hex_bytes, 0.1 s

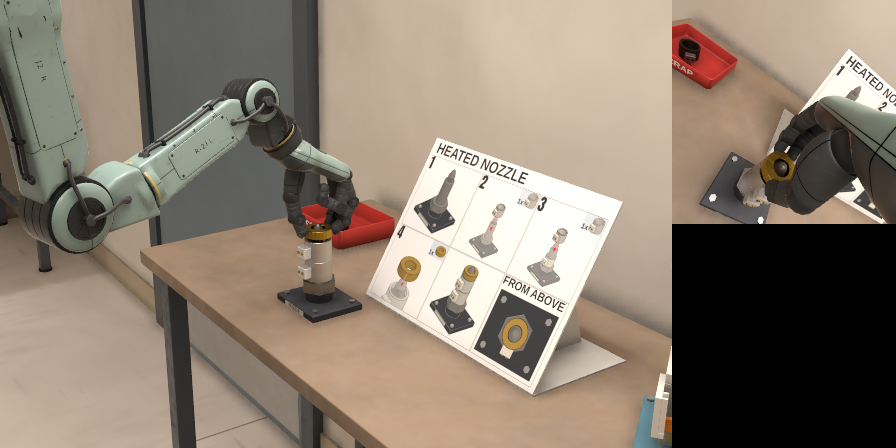R -35 565 1544, 0 100 0, 87 0 49, 37, tips 20 28 148, 31 84 150, 8 84 150, -13 52 68. Camera 1561, 0 34 94, 100 1 0

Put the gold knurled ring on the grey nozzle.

8008008007FE7FE9AACF3800800800800800800800800800800800800
